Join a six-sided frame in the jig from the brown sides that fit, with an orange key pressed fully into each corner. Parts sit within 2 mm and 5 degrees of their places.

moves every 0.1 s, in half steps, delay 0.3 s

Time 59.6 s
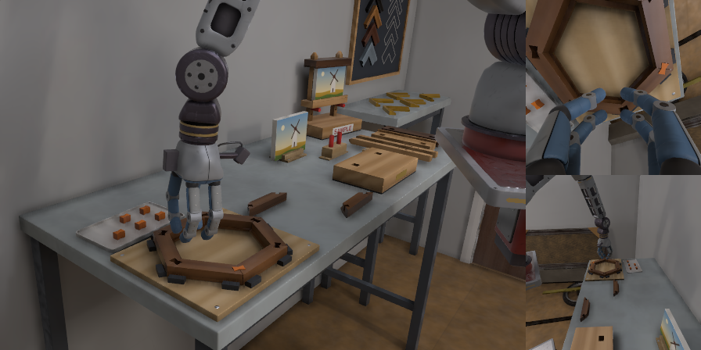C520 R471589430494600495552500415020t518482646i518518647m482518646r482482647e523444436

R400504586500468502500
R404510584500470502500
R417520571500476502500
R434530556500482502500
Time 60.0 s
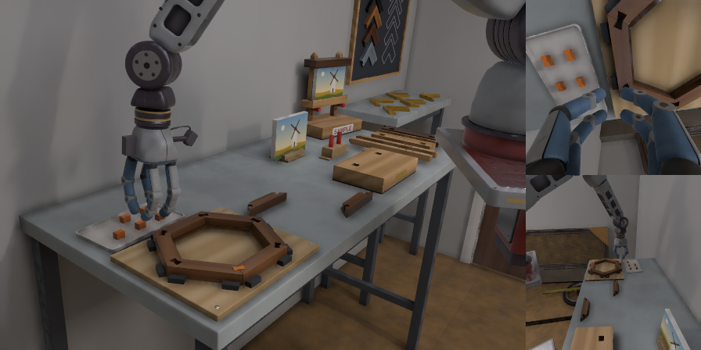C520 R450589448495600494571499429020t518482646i518518647m482518646r482482647e516453448

R460538533502488500500
R481536517
R494524506
R498508502500500502500
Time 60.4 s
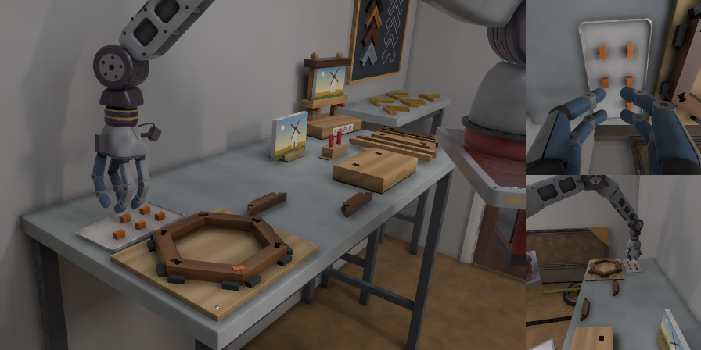C520 R434594462495600492581499442020t518482646i518518647m482518646r482482647e510469458

hold
R500500500
R500502500
R500508500500502500500
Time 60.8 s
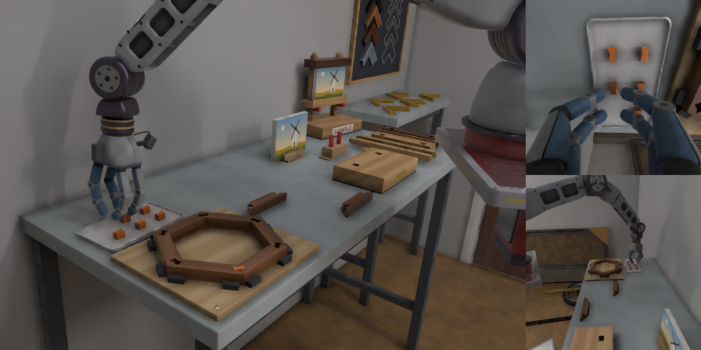C520 R433598463495600493582500443020t518482646i518518647m482518646r482482647e508475459

R500516498t500501500i500498500m500499500r500502500
R498520500t500504500i500495500m500496500r500506500
R500518500i500495500
R500512500t500504501i500494500m500496501r500506500
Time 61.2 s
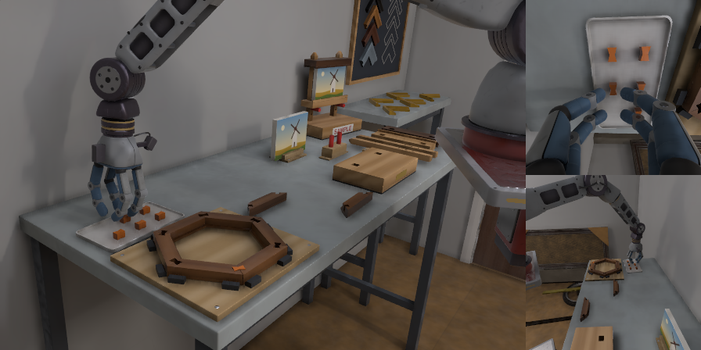C520 R433599463495600493582500442020t518482646i518518647m482518646r482482647e508475459

Rt500504501i500494500m500496501r500506500
Rt500505500i500494500m500495500r500506500
Rt500506500i500494500m500494500r500506500
R500496500t500501499i500499499m500494499
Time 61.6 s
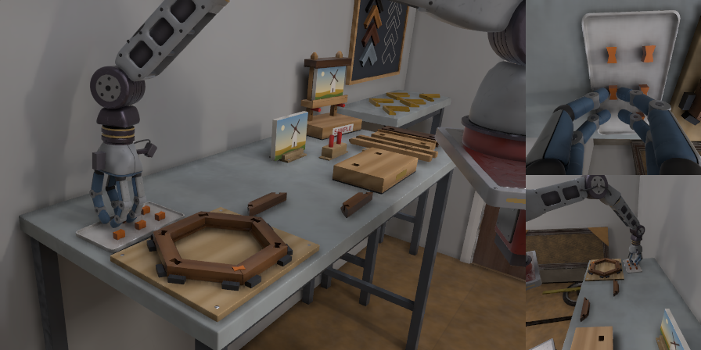C520 R433602463495600493582500442009t518486647i518512647m482514647r482489647e507478459

R500482500m500494500
R502466500500502500500t500506497i500492496m500495497r500506497
R510456501500508500500t500510497i500487495m500491495r500511495
R520456499500514500500t500512496i500483494m500488493r500514493
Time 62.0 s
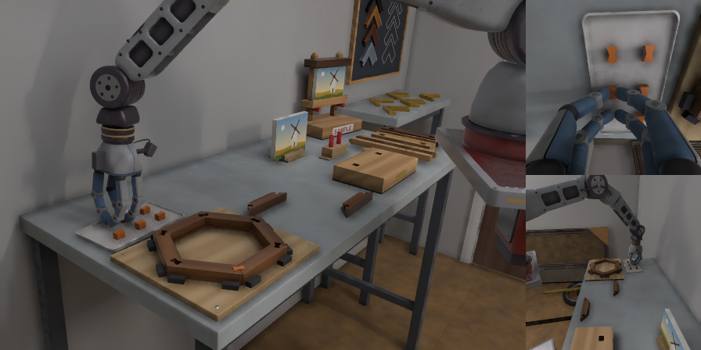C520 R433601463495600493582500442005t518489647i518510648m482508647r482494647e507478459

R534460498500520500500i500484493r500513493
R546466497500524500500
R562476496500530500500
R574486497500534498500
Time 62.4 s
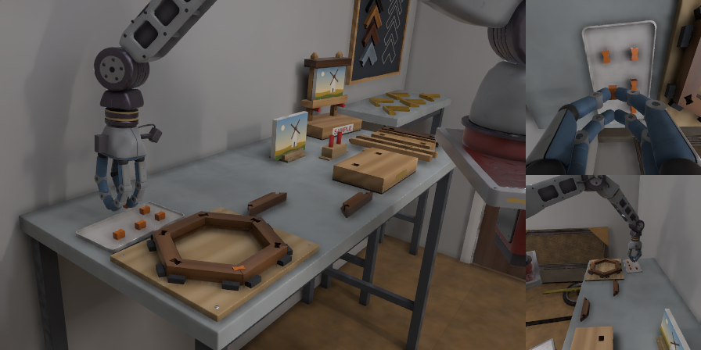C520 R436593463494600493578500437003t518490647i518509647m482507646r482496646e510470459

R592494496500538498500
R603500495500542498500
R601504494500540500500
R584510495500534500500
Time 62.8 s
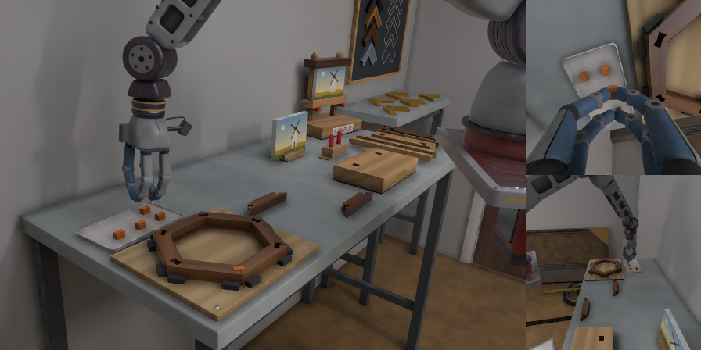C520 R449588462493600495562500421002t518490647i518509647m482507646r482496646e515457458

R556512498500520500500
R530514498500508498500
R512516499500502498500
R504512498
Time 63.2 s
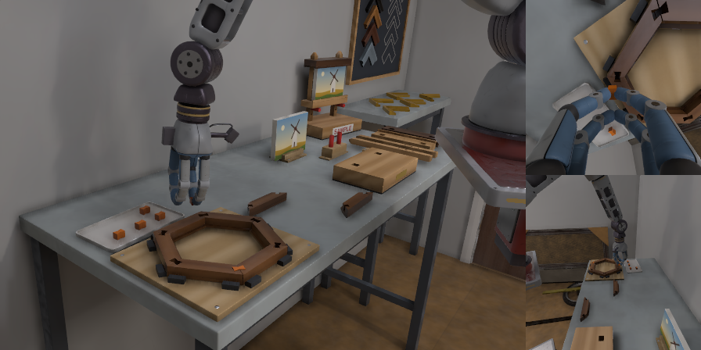C520 R468589461492600497539500408002t518490647i518509647m482507646r482496646e521446457

R500508500
hold
hold
hold
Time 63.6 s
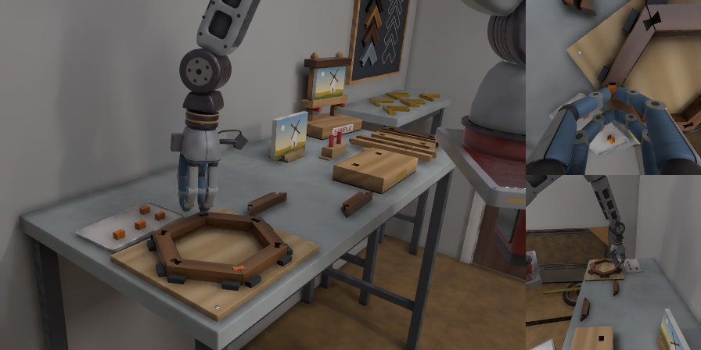C520 R471592461492600497537500407002t518490647i518509647m482507646r482496646e521447457

R498502500
R498506500
R500510500
R500510500500502500500
R500510500
R500510500
